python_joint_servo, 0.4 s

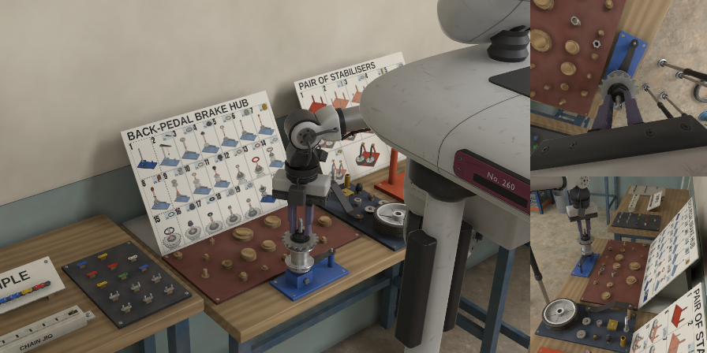R joints 64 104 -91 130 -80 80 115, 605 11 138, 0 0 -100, -76 -65 0, 21. Torso joints 659. Camera -443 791 948, 74 -49 -47, -55 -84 1
arm.servo_j([1.113, 1.813, -1.590, 2.273, -1.396, 1.404, 2.008])
arm.gripper.move(0.021)
torso.move(0.659)

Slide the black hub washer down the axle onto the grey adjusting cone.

arm.servo_j([1.113, 1.813, -1.590, 2.273, -1.396, 1.404, 2.007])
arm.gripper.move(0.031)
